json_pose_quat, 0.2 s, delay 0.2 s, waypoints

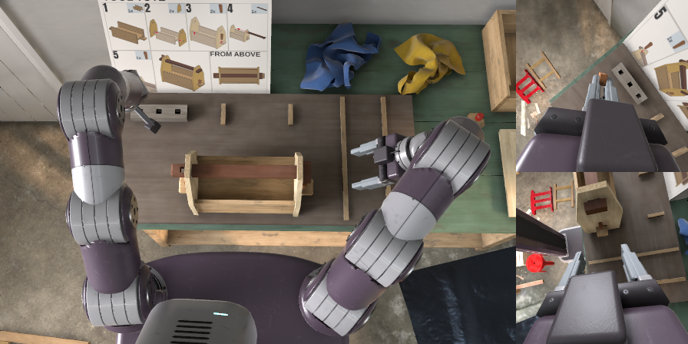R 356 -268 1018, 0 63 -77, 100 -1 0, 68. L 513 295 983, 21 35 -91, 66 -74 -13, 11. Base. Camera -7 -58 2192, 29 1 -96, 1 -100 -1
{"right": {"position": [0.356, -0.268, 1.018], "rotation": [0.237, -0.668, -0.664, -0.238], "gripper": 0.068}, "left": {"position": [0.513, 0.295, 0.983], "rotation": [0.131, -0.919, -0.334, -0.161], "gripper": 0.011}, "base": [0.000, 0.000, 0.000]}

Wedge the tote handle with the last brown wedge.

{"right": {"position": [0.356, -0.269, 1.018], "rotation": [0.243, -0.664, -0.664, -0.242]}, "left": {"position": [0.478, 0.284, 1.008], "rotation": [0.097, -0.974, -0.120, -0.163], "gripper": 0.000}}
